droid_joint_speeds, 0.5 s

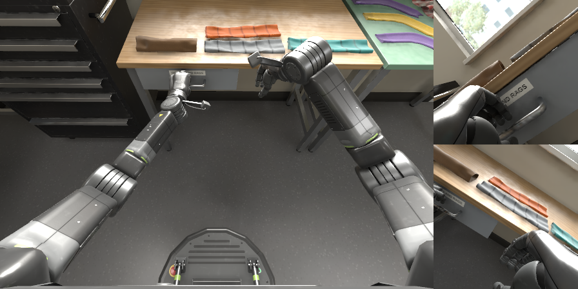R joints 54 28 -38 100 31 -82 42, 597 -140 830, 5 15 -99, 100 2 6, 28, tips 15 25 124, 21 68 125, 4 69 125, -12 69 122, -28 71 109. L joints 46 7 -36 54 -44 -24 74, 750 121 701, 64 -1 -77, -77 1 -64, 26, tips 15 -27 124, 21 -67 125, 4 -68 125, -13 -68 122, -27 -70 109. Torso joints 203. Base. Head 0 52. Camera 134 -1 1271, 50 0 -86, 0 -100 0

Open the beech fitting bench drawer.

[0.00, 0.00, 0.00, 0.00, 0.00, 0.00, 0.00, 0.71, 0.000, 0.000, 0.000, 0.000, 0.000, 0.000, 0.000, 0.000, 0.000, 0.000, 0.000, 0.000, 0.000, 0.000, 0.000, 0.04, -0.06, 0.06, -0.16, -0.19, 0.09, 0.14, 0.73, 0.000, 0.000, 0.000, 0.000, 0.000, 0.000, 0.000, 0.000, 0.000, 0.000, 0.000, 0.000, 0.000, 0.000, 0.000, 0.000, 0.000, 0.000, 0.000, 0.00, 0.00]
